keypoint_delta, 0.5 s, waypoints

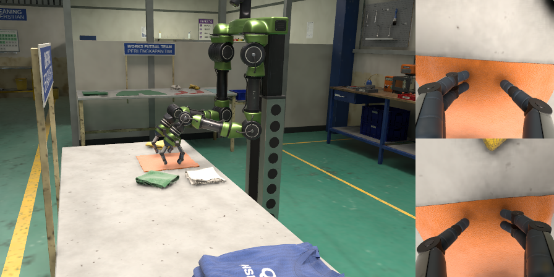R -248 606 2206, 0 100 0, 95 0 32, 54, tips 0 -36 145, 12 35 147, -12 35 146. L -177 605 1990, 0 100 0, -95 0 -32, 54, tips 0 36 145, 12 -35 147, -12 -35 147. Base. Camera 1441, 0 23 97, 100 -1 0

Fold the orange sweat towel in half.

R501519499504501501495501498t500500500i500500500m500500500 L502520499494499498503500501t500500500i500500500m500500500 B500500500
